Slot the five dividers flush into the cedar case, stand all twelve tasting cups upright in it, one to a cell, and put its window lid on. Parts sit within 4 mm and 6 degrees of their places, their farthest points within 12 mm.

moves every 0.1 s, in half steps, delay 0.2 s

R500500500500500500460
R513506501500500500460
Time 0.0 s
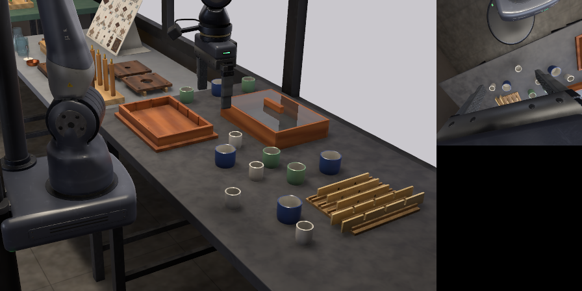C526 R499620549500600500458500591110e418539548

R532518502501500498460
R555534502501498498460
R577544502501496496460
R589552503501496496460
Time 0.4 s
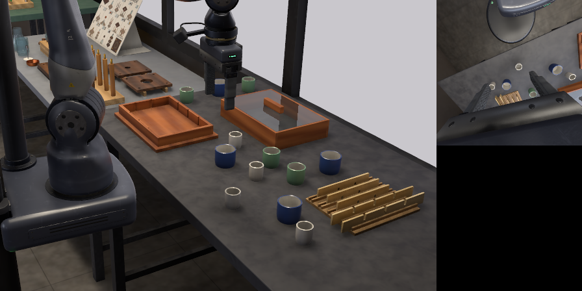C526 R507625550500600500457500590074e425539548

R591554503501498496460
R591554503501498496462
R591554503502496494500
R591552503
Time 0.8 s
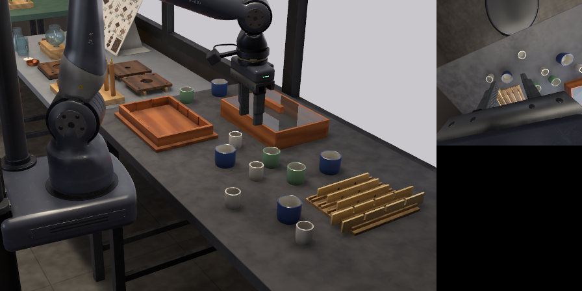C526 R525635550502600501456500590042e447541549

R591552503502498494500
R591554503502496494500
R589552503502496494500
R591552503
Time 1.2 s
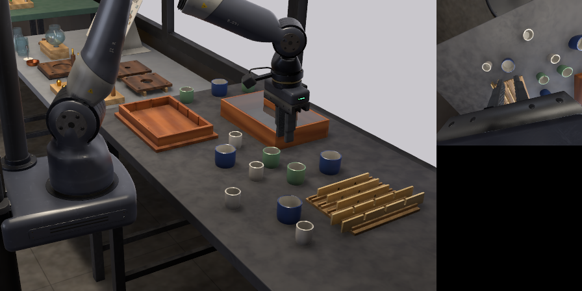C526 R544647551505600503453500588022e467549549

R591552503502498494500
R590552505502496494500
R588550504502496494500
R588552504
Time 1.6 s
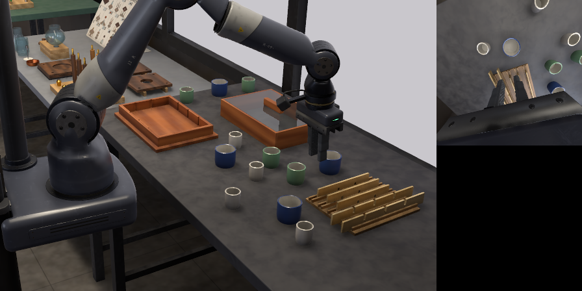C526 R564658552507600504451500587022e485561549

R589552503501498496500
R589552503502496494500
R589550503502496494500
R587550504504498495500
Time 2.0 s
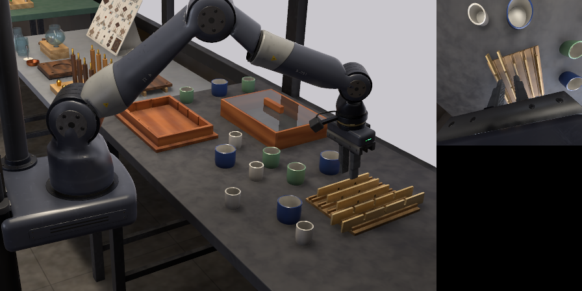C526 R586671553510599506449500586022e500579549

R582548504502498494500
R566538502501498496500
R544524502
R523512501
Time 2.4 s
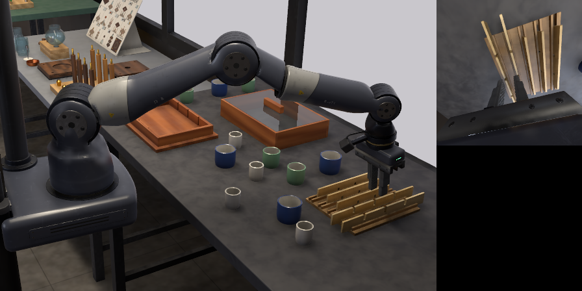C526 R601680554512599507448500585022e512603549

R509502499
hold
R498498499501500498500
hold
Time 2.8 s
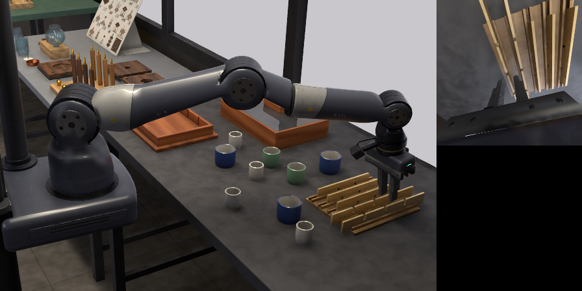C526 R605682554512599508448500585022e514610549

hold
hold
R496510499
R495528496
R494540493
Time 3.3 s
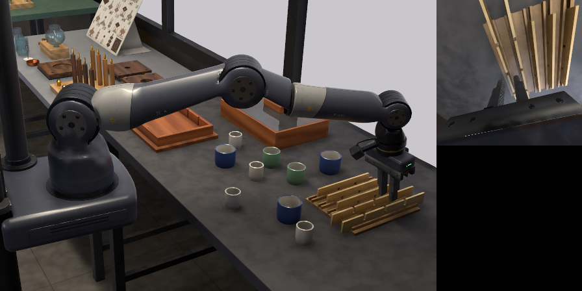C526 R605683554513599508448500585022e514609549

R495542496
R496532499
R498516499
R498504499
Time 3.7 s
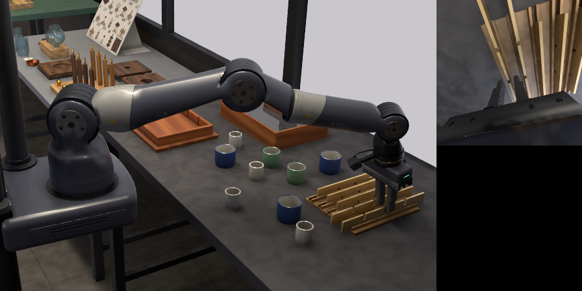C526 R604691553512599508448500585022e515613549

R498500499
hold
hold
R498498499502500501478
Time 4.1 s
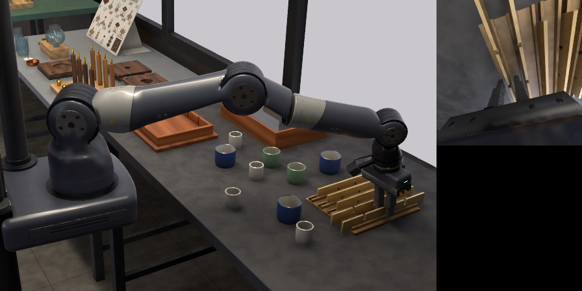C526 R604692553513599508448500585022e515613549

hold
hold
hold
hold
R497486501
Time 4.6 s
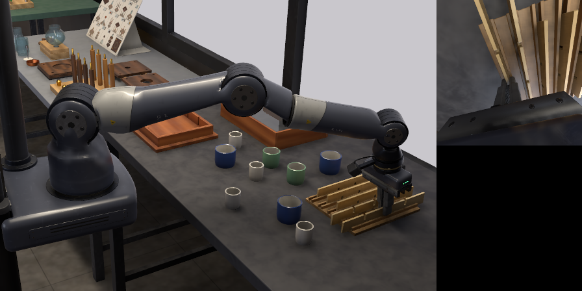C526 R604692552512599509448499585005e515614548

R497468501
R498448499
R498436499
R487428510500504500500
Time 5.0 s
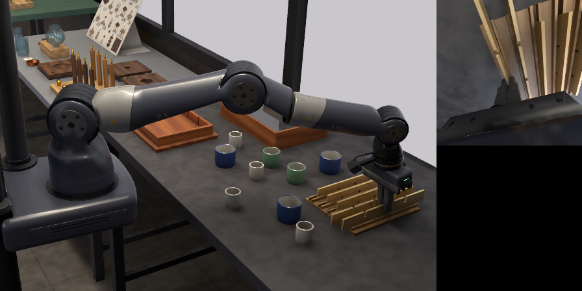C526 R604688553512599509448499585005e514610548

R466430527500510500500
R444446545498516499500
R425474559500522500500
R415496568500524500500
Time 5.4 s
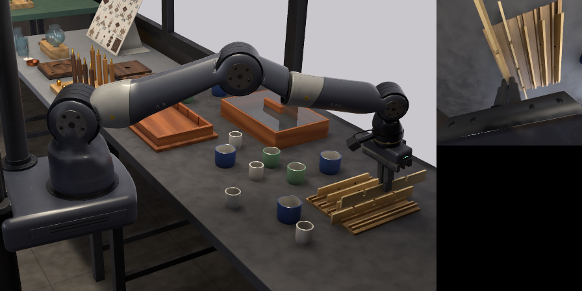C526 R598673558513599508454499589005e508593551

R410500570500526500500
R411498568500526500500
R411498568501526503500
R413500569501524503500
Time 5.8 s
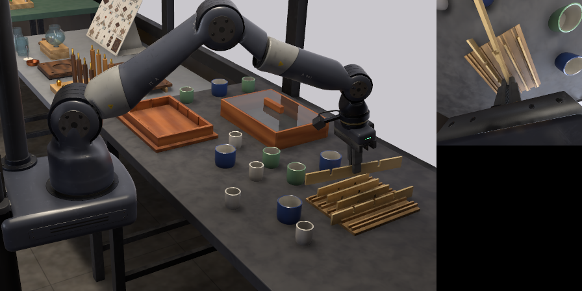C526 R580672573515599505472500596005e497575560

R414500567500524500500
R413498569500526500500
R414498567502526501500
R414498567501526503500
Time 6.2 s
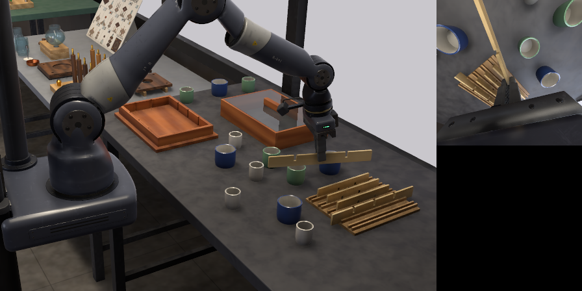C526 R563672586516599502488500599005e486565567

R414498567499524502500
R413498569500524500500
R411500568502526501500
R414498567502526501500
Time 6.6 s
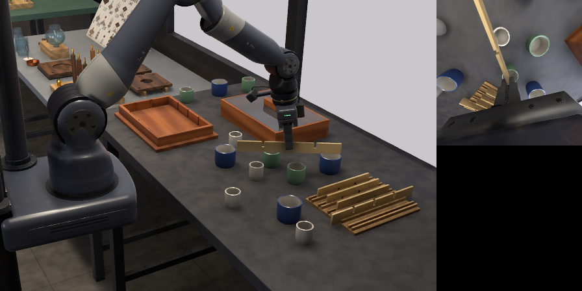C526 R545672601515599499506500600005e477560575

R414498567502526501500
R414498567500526500500
R412500566499526502500
R414500567501526503500
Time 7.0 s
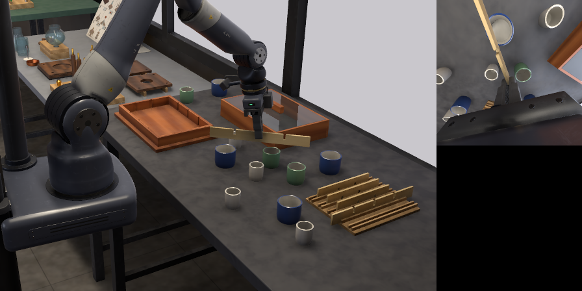C526 R527672616515599496526499597005e467557583

R413498569502526501500
R414498567502526501500
R414500565502526501500
R414500567501526503500
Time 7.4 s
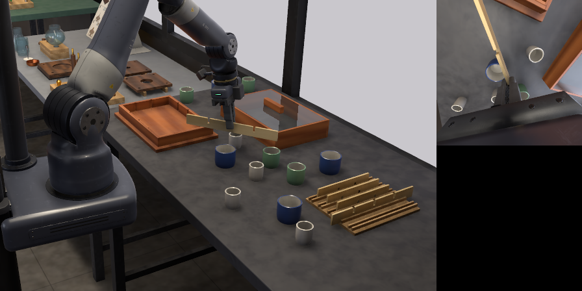C526 R508672631514599493544500590005e459556590

R414498567499524502500
R414498567500524500500
R414500565502526501500
R414500565502526501500
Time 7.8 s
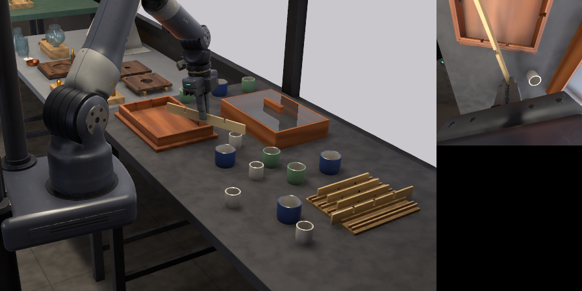C526 R487672648512599490562500579005e451558598

R412500566501526503500
R412500566499526502500
R414500567500526500500
R420508563502524501500
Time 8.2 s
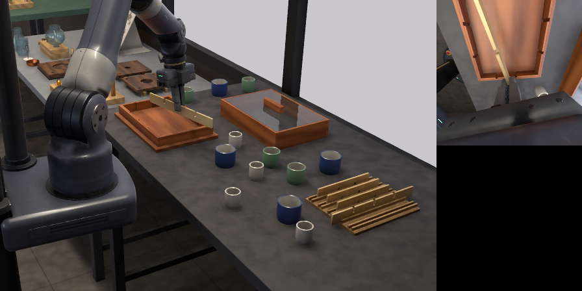C526 R471673661510599489574500567005e443563607

R427520555502520501500
R446530539502514501500
R473536520502508501500
R494528504
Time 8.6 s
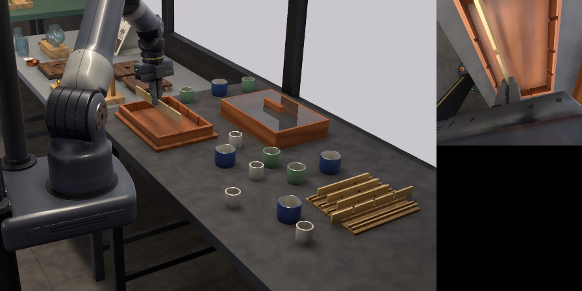C526 R455676675508599487584500554005e436570616

hold
R500500496500500500500
hold
R501498498
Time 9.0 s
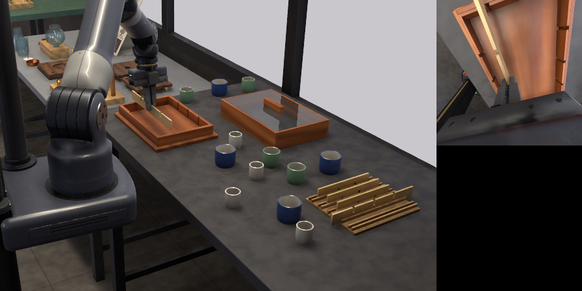C526 R453681676508599487586500552005e436572617

hold
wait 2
R503506497
R506514496
R508516495
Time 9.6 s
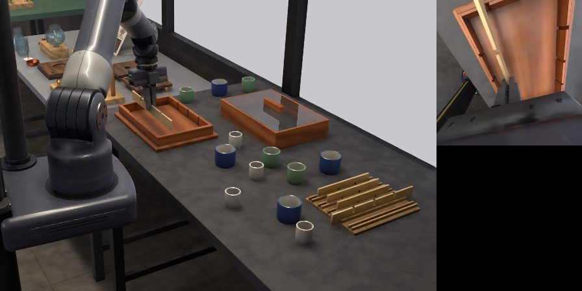C526 R453682676508599487586500552005e437572618

R505510498
R503504499
R504502501
R506502502
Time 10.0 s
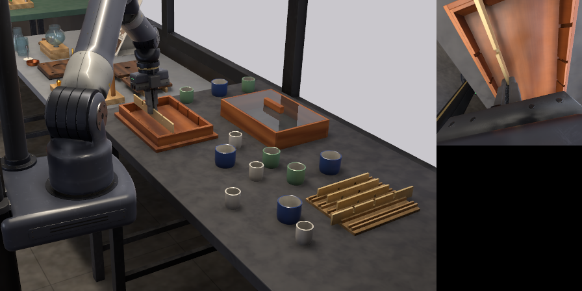C526 R454683676508599487586500552005e437573619

R506502500
R504502500
R501504498
R501508498
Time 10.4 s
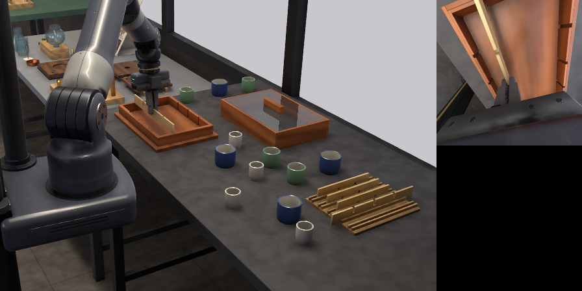C526 R455684676507599487586501552005e438574619

R501512498
R501512498
R501508498
R501504498
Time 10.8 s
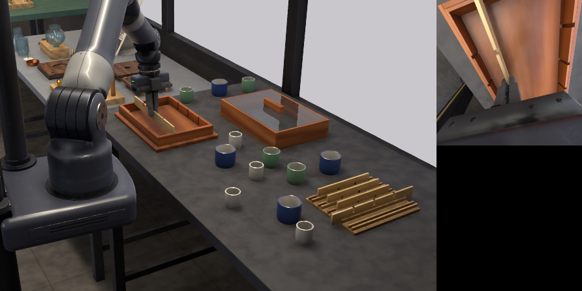C526 R455686676508599487586500552005e438575620

hold
hold
R501504498
R501514498
R499524497
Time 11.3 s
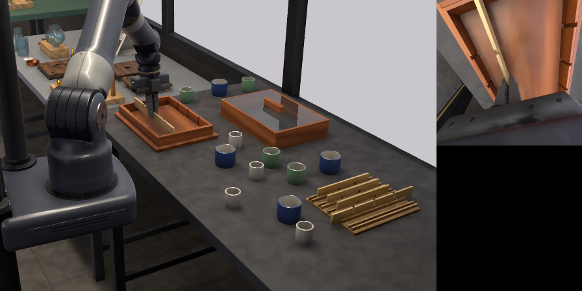C526 R454686676508599487586500552005e438575620

R499526497
R501524498
hold
hold
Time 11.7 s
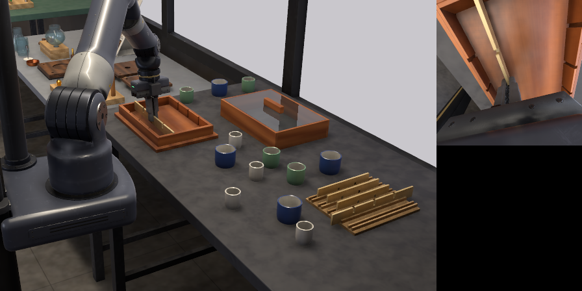C526 R454691676508599487586500552005e438577622

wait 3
R501508498500500500518
R501504498
R501500498
hold
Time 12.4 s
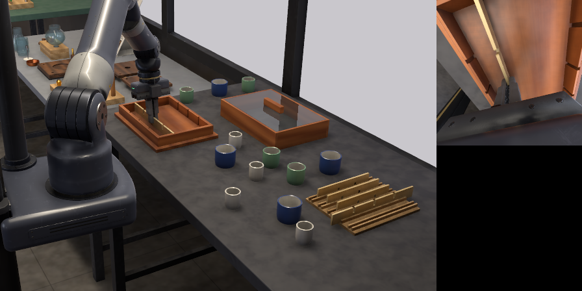C526 R454692676508599487586500552010e438578622

R499490497
R499466497
R505444493500502500500
R532452472502510501500
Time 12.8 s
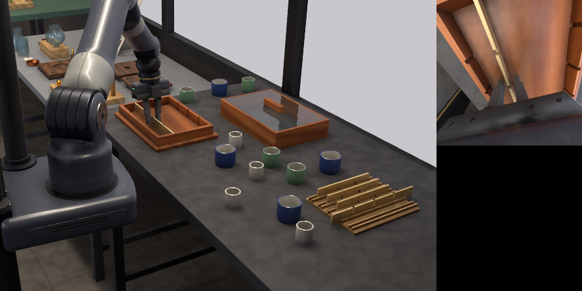C526 R454689676508599487586500552023e438576621

R559472452502518501500
R575488439504524501500
R581496435504526501500
R583498431502526501500
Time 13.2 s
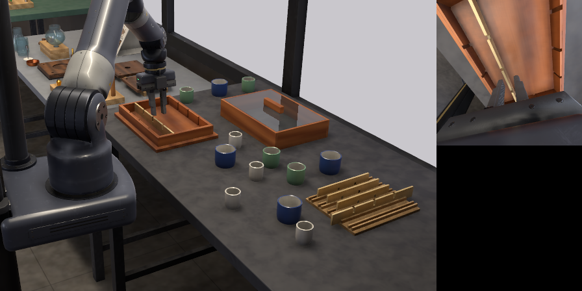C526 R465682668506599488591500541023e443569613

R583498431502526501500
R583498431504526501500
R585498430504526501500
R585500432503524499500
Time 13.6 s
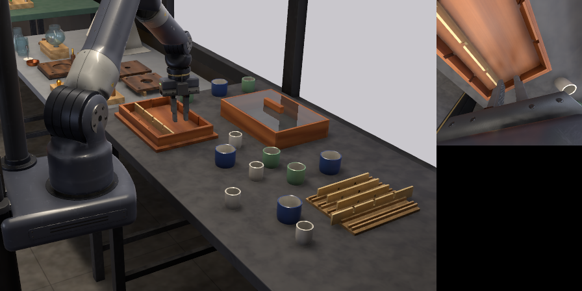C526 R483681653502599490597500522023e454565605

R585498432503526499500
R583498431503526499500
R583498431503526499500
R583500431503526499500
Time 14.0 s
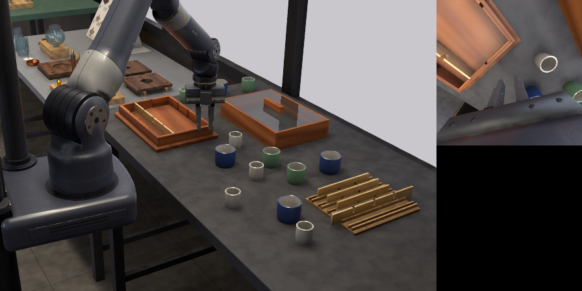C526 R499681640500600491600500506023e464563597

R585500432503526499500
R585498432503526499500
R583498431503526499500
R583498431503526499500
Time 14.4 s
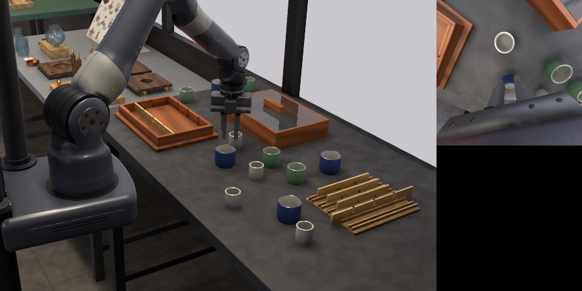C526 R517682626499600494599500486023e473564589

R582500433503524499500
R584500434503524497500
R585498432503526497500
R582498433503526499500
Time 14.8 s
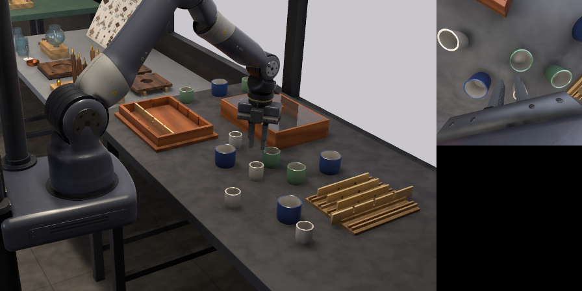C526 R535682612498600496595500467023e483568581

R583498431503526499500
R585500432503526497500
R585500432503526497500
R583498431503526497500
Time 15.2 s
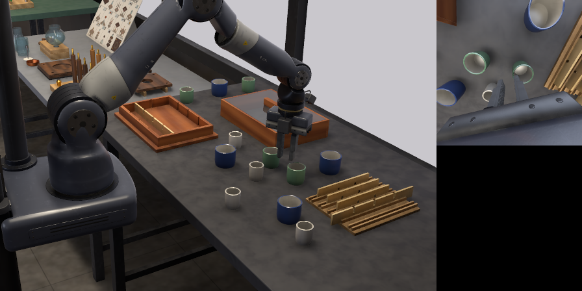C526 R556682595499600499585500447023e492573573

R582498433501526496500
R582498433501526496500
R582500433501526496500
R585498432501526496500
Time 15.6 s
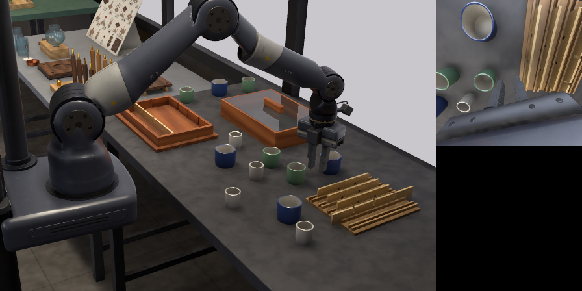C526 R572682583500600501575500433023e501582565

R582498433501524496500
R579500436501524496500
R571502444501522496500
R550506459501516498500
